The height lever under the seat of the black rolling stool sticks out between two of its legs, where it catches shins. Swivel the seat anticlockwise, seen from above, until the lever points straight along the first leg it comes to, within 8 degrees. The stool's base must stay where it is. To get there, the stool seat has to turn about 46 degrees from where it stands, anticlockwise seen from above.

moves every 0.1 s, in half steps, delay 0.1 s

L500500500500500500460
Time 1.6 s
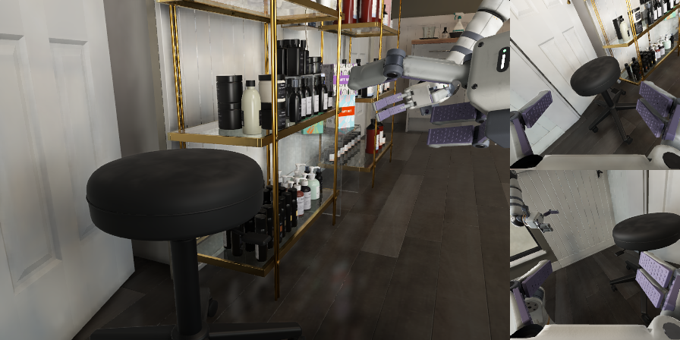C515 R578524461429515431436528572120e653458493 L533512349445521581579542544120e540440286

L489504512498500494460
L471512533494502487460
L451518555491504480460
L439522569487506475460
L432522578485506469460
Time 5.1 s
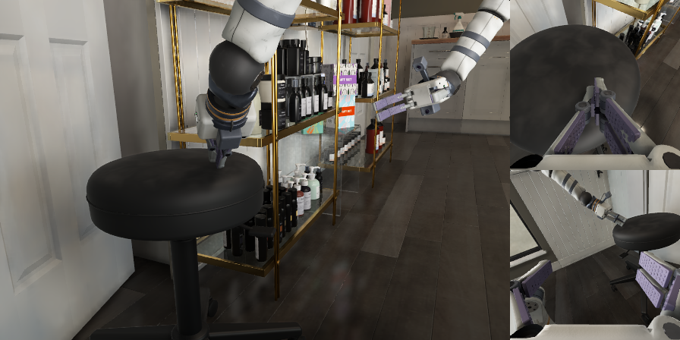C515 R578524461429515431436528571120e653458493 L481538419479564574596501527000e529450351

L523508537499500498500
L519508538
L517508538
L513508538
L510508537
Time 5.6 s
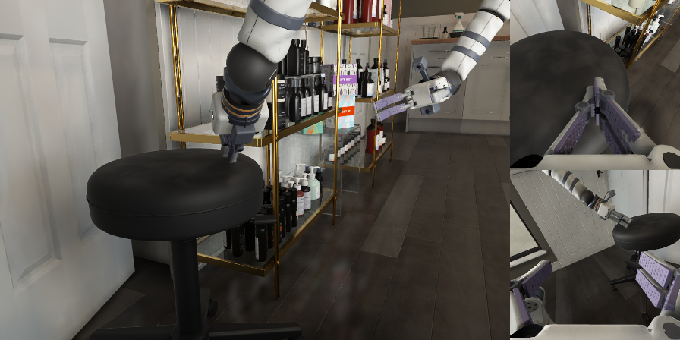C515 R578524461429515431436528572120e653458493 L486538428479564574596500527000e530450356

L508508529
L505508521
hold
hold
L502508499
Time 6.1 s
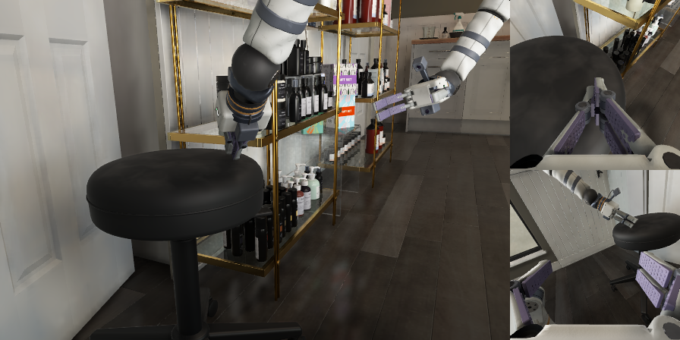C515 R578524461429515431436528571120e653458493 L487538434479564574596500527000e532452360

hold
L500500500500500500540
L499488498500500500540
L501466497498500501540
L502442480498500501540
L506428456499500498540
L508434430499500498540
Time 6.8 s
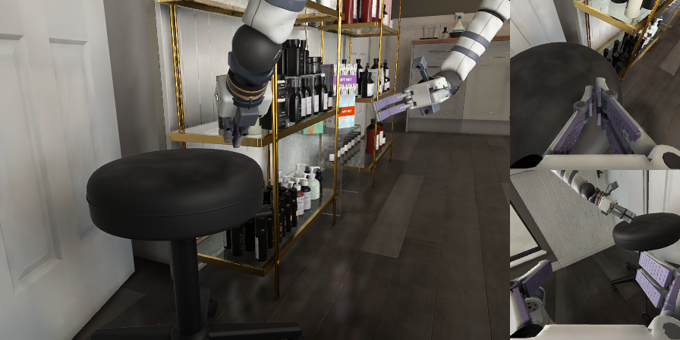C515 R578524461429515431436528571120e653458493 L487530431479565573596501528011e531445357

L511446414500502500540
L512464411500502500540
L510476423501502497540e496462440
L508488449499502498540
L504494475499502498525
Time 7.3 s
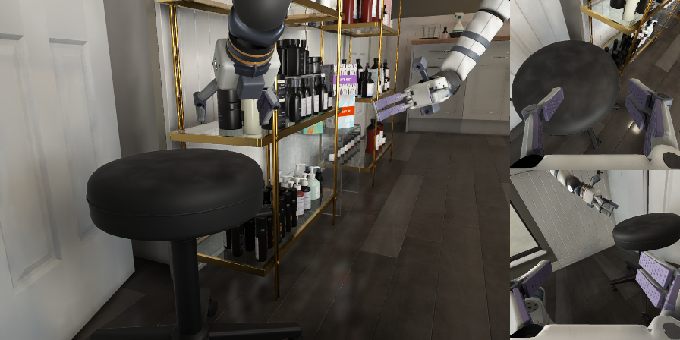C515 R578524461429515431436528571120e653458493 L489519412479564574596500527097e527430338

hold
L502502499500500500500
hold
hold
hold
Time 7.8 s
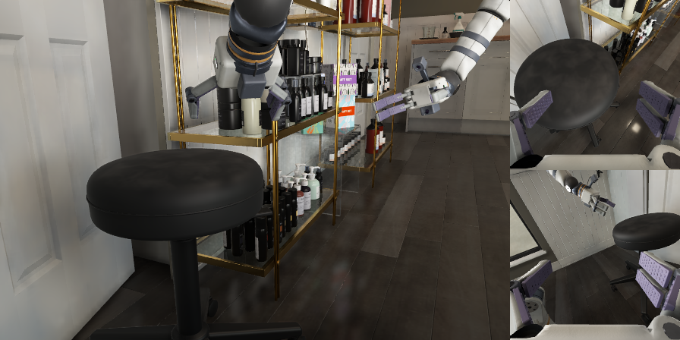C515 R578524461429515431436528571120e653458493 L489519410479565574596500527119e527428336

hold
hold
hold
hold
hold
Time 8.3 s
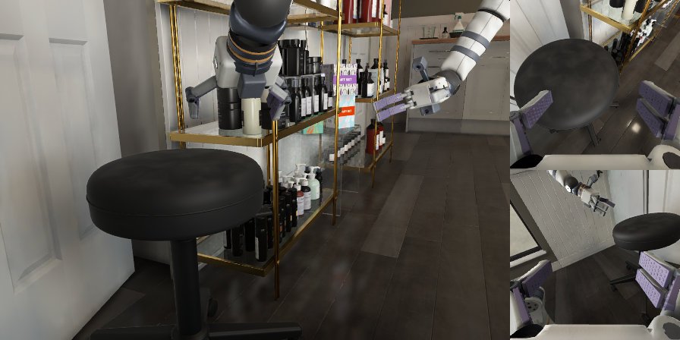C515 R578524461429515431436528571120e653458493 L489519410479565574596500527119e527428336

hold
hold
hold
hold
hold
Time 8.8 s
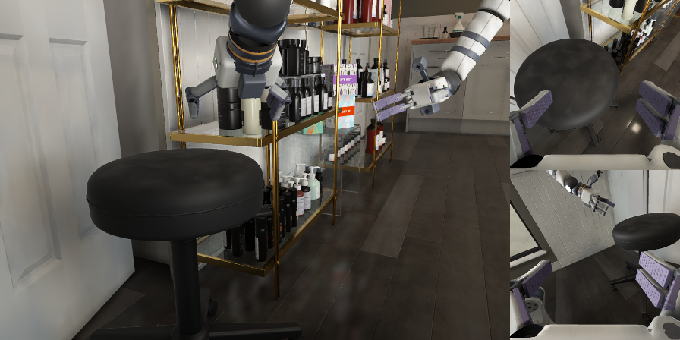C515 R578524461429515431436528571120e653458493 L489519410479565574596500527119e527428336

done
